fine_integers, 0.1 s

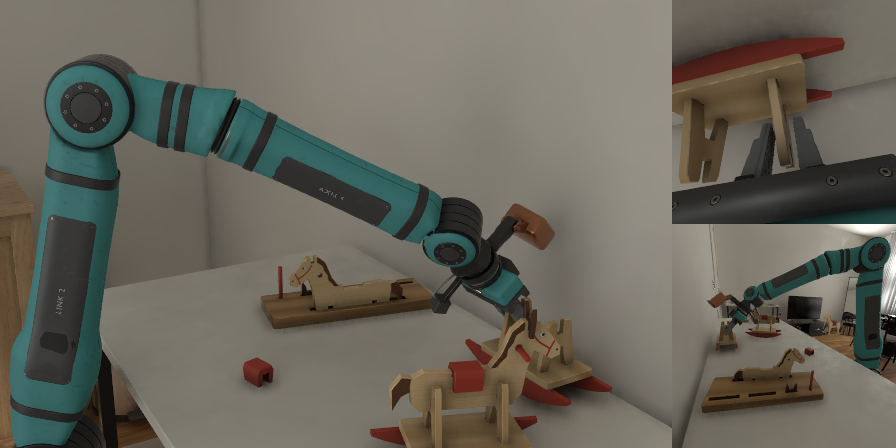R 625 -506 854, 59 -22 -77, 34 94 0, 23. Camera -505 -1079 1410, 72 62 -30, 65 -76 0
62503,-50614,85417,4268,24248,-1556,2328

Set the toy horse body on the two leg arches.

62216,-50511,86107,4270,24246,-1556,2329
